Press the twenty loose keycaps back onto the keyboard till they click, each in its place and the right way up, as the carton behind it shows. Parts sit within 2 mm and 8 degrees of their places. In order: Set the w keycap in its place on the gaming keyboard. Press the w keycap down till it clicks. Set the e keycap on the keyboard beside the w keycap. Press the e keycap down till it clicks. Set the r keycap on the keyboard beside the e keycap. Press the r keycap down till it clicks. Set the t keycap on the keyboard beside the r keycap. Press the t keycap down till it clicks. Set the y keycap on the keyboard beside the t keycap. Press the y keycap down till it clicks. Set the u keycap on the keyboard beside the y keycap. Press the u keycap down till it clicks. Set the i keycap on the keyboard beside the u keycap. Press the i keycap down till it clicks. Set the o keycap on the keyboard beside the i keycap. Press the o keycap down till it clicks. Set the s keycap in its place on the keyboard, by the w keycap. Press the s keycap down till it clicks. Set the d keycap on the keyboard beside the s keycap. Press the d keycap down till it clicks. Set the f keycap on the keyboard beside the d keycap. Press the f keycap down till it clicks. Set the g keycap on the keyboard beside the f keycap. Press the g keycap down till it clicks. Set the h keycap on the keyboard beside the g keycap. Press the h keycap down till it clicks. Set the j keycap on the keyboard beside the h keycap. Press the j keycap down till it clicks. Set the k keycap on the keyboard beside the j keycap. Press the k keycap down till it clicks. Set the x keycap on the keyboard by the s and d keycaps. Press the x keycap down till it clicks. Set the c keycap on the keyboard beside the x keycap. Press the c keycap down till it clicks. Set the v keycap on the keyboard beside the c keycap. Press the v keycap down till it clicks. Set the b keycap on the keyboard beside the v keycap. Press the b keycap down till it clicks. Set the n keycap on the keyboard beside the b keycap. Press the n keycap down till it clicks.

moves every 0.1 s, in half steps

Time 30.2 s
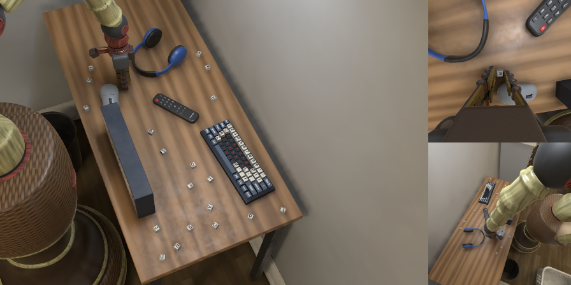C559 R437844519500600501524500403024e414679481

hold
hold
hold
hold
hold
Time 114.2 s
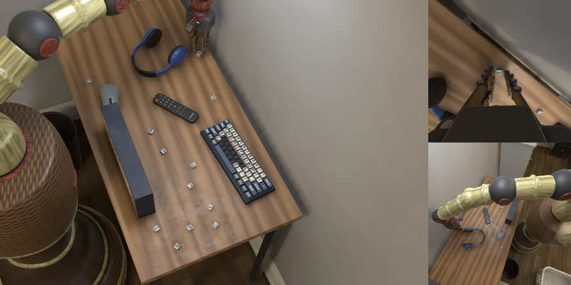C559 R501841561500600500590500457024e441719490

hold
R498494498
hold
hold
R499504496
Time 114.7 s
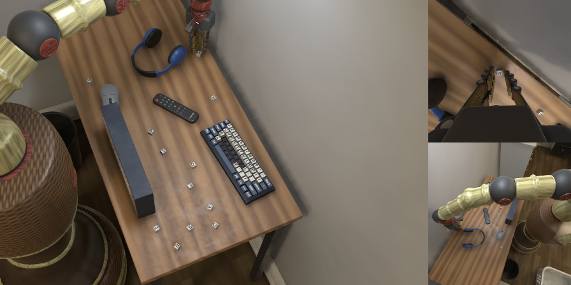C559 R501841561500600501590500457024e441719490

R499510496
R497512496
R498508498500500498490
hold
hold
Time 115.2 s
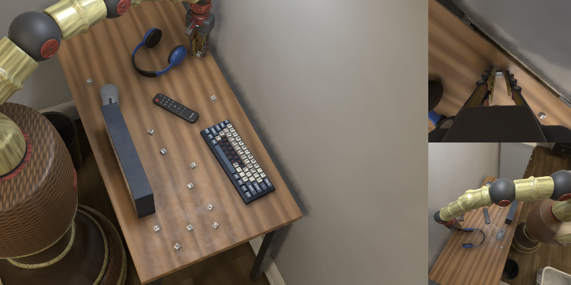C559 R501844561501600500590499457024e441722490

hold
hold
hold
hold
hold
R496494498
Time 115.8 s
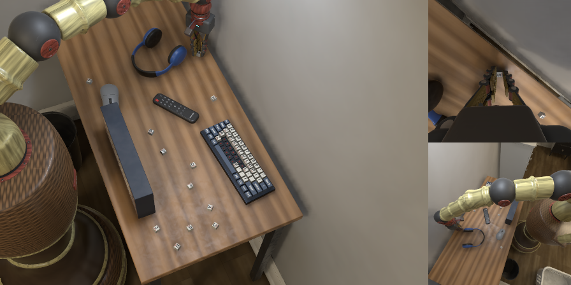C559 R501844560501600500590499457015e441721490

R497486494500502500500
R499474488500506500500
R506456465502522500500
R514442435502540500500
R522450402500560500500
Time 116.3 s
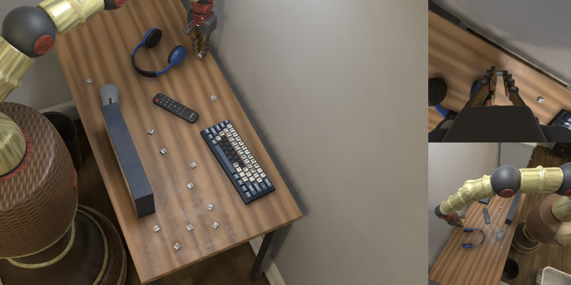C559 R504835551501600501580500439015e442711486

R527470380500576502500
R528490370500584502500
R530494371498584500500
R528496368498584500500
R528494368498586500500
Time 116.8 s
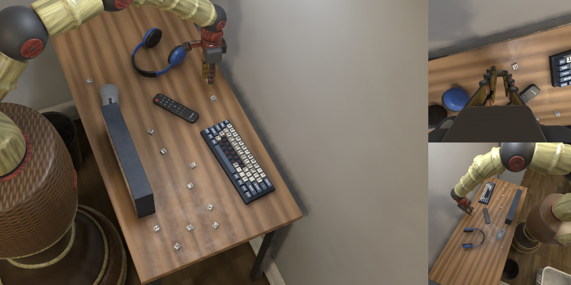C559 R512834517501600501516500401015e448696470

R528494368500586502500
R528496368500586500500
R530496369498584500500
R528496368498584500500
R530496373500582500500
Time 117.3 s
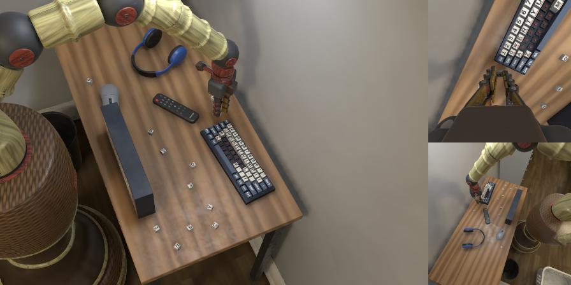C559 R520833483501600500441501419015e454688452

R525496380500578500500
R520498404498562500500
R514498433498544500500
R506502467498524500500
R501504488
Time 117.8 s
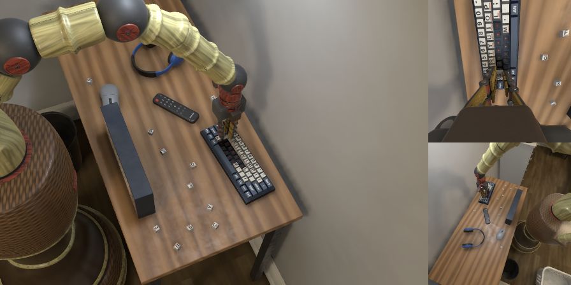C559 R525834465501600500413501451015e458687440

R498502498500500500500
hold
hold
R498500498
R498506500500498500500
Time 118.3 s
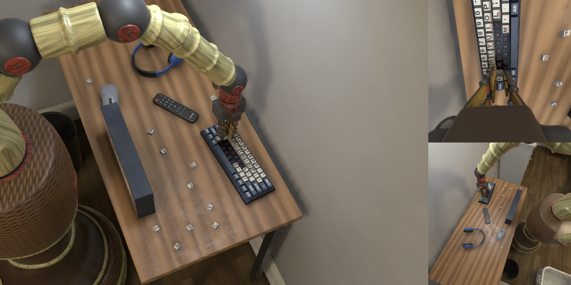C559 R524835464500600500413501450015e458687440

R498510500
R500508500
R498504498
R498500498500500500505
hold
hold
